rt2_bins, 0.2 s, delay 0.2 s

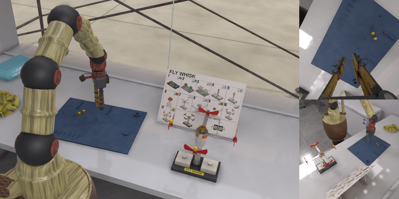R 631 116 143, -1 -1 -100, 75 66 -1, 27. Base. Camera -560 -587 1094, 78 29 -55, 37 -93 4

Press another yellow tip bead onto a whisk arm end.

0 142 161 115 128 129 138 204 128 128 128
